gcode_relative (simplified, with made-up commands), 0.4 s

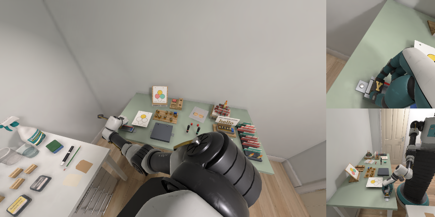R 633 -259 843, 30 13 -95, 41 -91 0, 12, tips 15 28 125, 15 65 126, 6 45 63, -10 43 56, -22 42 51. Base. Head -51 44. Camera 46 -67 1531, 45 -56 -70, -78 -63 0

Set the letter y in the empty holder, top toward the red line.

G91 G1 X0.2 Y-0.6 Z-8.2 A0.0 B0.0 C0.0 S0.0
